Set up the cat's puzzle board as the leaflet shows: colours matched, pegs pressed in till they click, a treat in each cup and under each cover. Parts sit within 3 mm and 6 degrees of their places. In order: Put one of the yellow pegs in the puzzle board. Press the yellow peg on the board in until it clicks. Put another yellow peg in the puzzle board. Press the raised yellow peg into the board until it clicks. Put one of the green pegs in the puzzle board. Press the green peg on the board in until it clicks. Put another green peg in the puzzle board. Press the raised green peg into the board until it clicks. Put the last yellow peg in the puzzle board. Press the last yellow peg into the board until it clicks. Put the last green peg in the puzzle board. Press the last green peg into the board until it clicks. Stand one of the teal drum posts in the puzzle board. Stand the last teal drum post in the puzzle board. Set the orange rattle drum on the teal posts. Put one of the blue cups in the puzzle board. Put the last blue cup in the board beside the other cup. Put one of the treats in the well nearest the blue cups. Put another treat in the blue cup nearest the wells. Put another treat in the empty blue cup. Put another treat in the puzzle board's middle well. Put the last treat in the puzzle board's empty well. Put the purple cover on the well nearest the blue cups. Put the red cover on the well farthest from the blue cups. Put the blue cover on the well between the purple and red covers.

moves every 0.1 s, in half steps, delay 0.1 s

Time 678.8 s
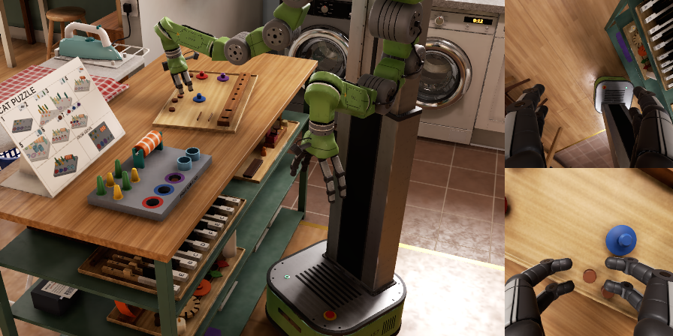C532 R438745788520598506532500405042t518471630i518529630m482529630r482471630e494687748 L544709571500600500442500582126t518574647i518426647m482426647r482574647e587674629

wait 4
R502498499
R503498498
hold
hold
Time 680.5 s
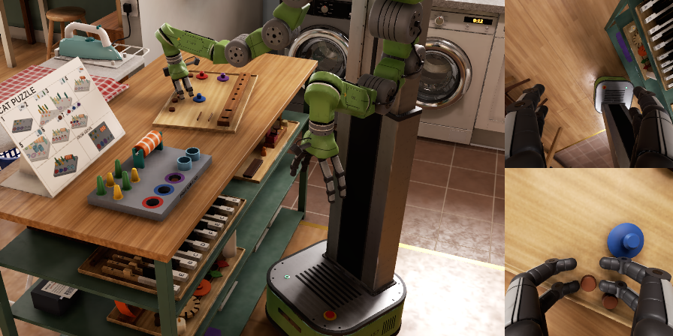C532 R438750787520598506532500405028t518477631i518521630m482521630r482479630e495689748 L544709571500600500442500582126t518574647i518426647m482426647r482574647e587674629

Rt500504500i500496500r500505500
Rt500504500i500496500m500501500r500499500
Rt500504500i500496501r500499500
Rt500504500i500496501
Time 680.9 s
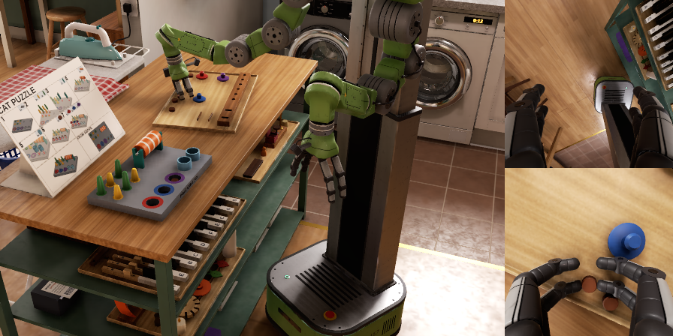C532 R438751787520598507532500405020t518481631i518517630m482519631r482482631e495689748 L544709571500600500442500582126t518574647i518426647m482426647r482574647e587674629

Rt500504500i500495500
Rt500504500i500495500
Rt500503500i500495500
Rt500503500i500495500
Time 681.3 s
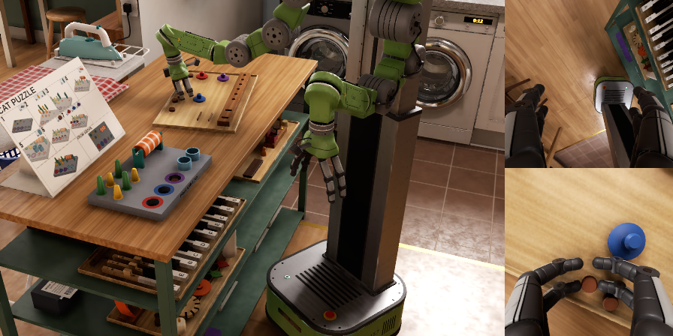C532 R438751787520598507532500405010t518486631i518512631m482520631r482481631e495689748 L544709571500600500442500582126t518574647i518426647m482426647r482574647e587674629

Rt500503500i500495500
Ri500495500
R502494499t500503500
R502490499t500503500
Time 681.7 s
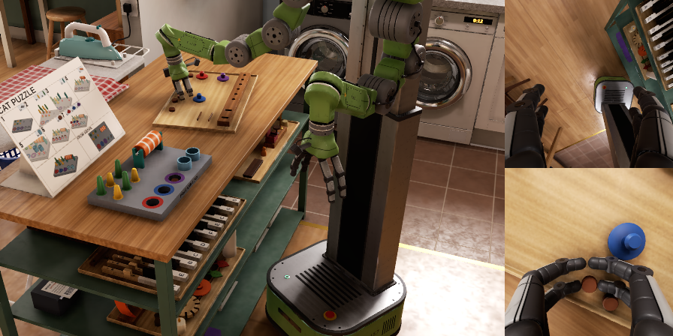C532 R438751787520598507532500405001t518490631i518506631m482520631r482481631e495689748 L544709571500600500442500582126t518574647i518426647m482426647r482574647e587674629

R503482498t500503500
R504478499t500503500
R503474500t500504499
R503474500t500499499i500498499m500499500r500501500
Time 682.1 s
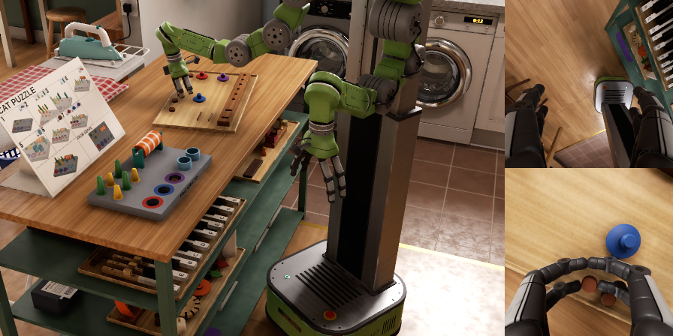C532 R438748787520598507532500405000t518492631i518505631m482520631r482481631e495688748 L544709571500600500442500582126t518574647i518426647m482426647r482574647e587674629

R503480500t500500498i500495497m500497499r500504498
hold
Rm500497499
hold
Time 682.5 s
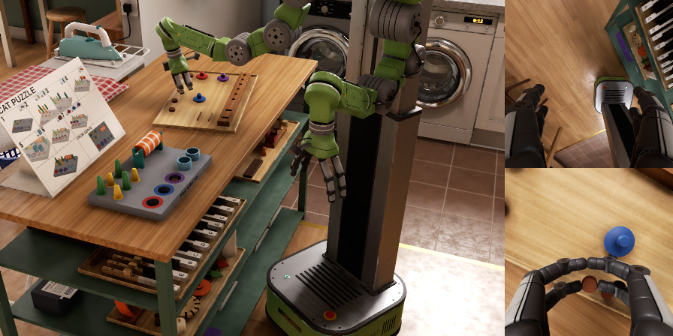C532 R438744787520598506532500405000t518491630i518504631m482519630r482482630e495687748 L544709571500600500442500582126t518574647i518426647m482426647r482574647e587674629

hold
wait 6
R500496497
R494488492500494500500
R485478484500486500500
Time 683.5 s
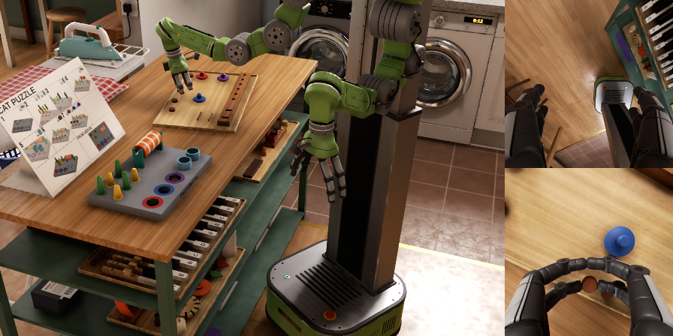C532 R438744787520598506532500405000t518491630i518504630m482519630r482483630e495687748 L544709571500600500442500582126t518574647i518426647m482426647r482574647e587674629

R475474474501478502500
R467476463501470502500
R460476457500464500500
R457476450500462500500i500498498
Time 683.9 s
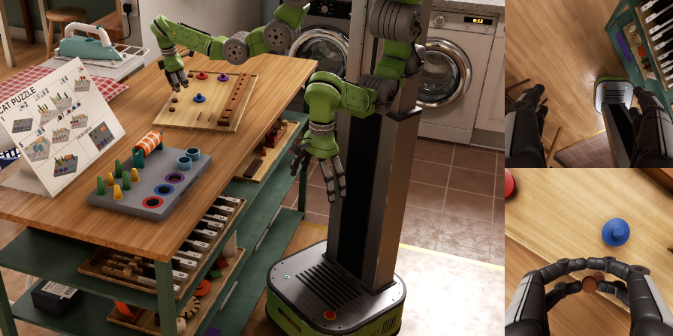C532 R433740782518598510546501411000t518491630i518504630m482519630r482483630e492685746 L544709571500600500442500582126t518574647i518426647m482426647r482574647e587674629

R457478447500462500500
R459478446500460500500
R459478443498460501500
R463480438498460501500
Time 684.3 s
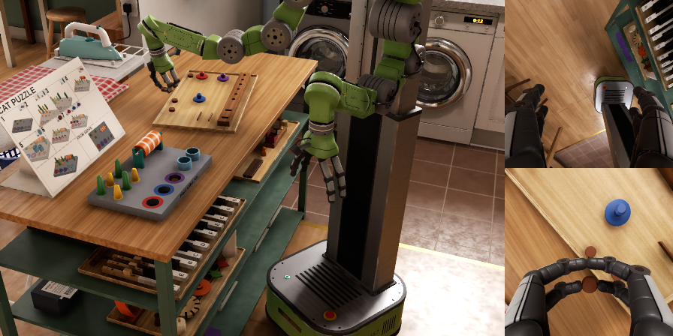C532 R423736772515598515569500428000t518491630i518504630m482519630r482483630e487682741 L544709571500600500442500582126t518574647i518426647m482426647r482574647e587674629

R466482438501460502500
R466480435501460502500
R468480434498460501500
R471482432498460501500
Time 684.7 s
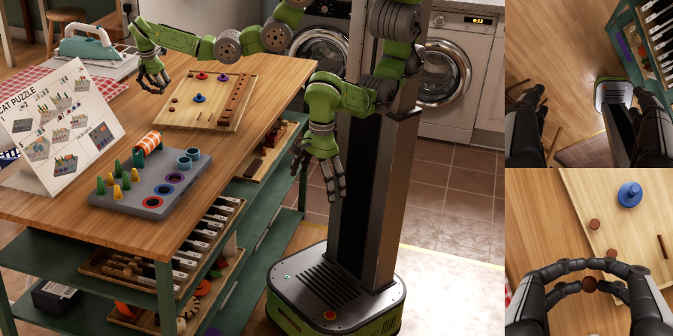C532 R415732759510598519587501451000t518491630i518504630m482519630r482483630e484680734 L544709571500600500442500582126t518574647i518426647m482426647r482574647e587674629

R474484429500460500500
R476484428500460500500
R480484427498462501500
R482484426498462501500
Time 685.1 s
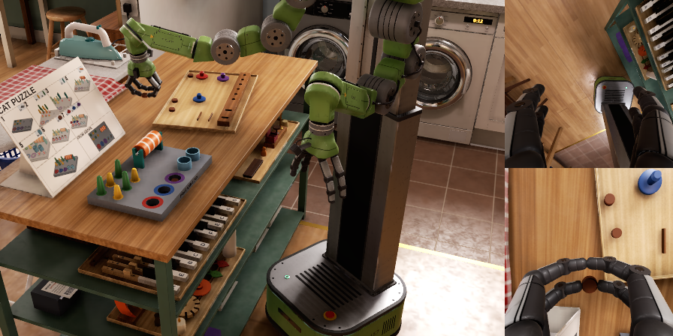C532 R408729744504598521598500479000t518491630i518504630m482519630r482483630e482678727 L544709571500600500442500582126t518574647i518426647m482426647r482574647e587674629

R486484425501460502500
R488484424501460502500
R492486420500460500500
R495486421498460501500
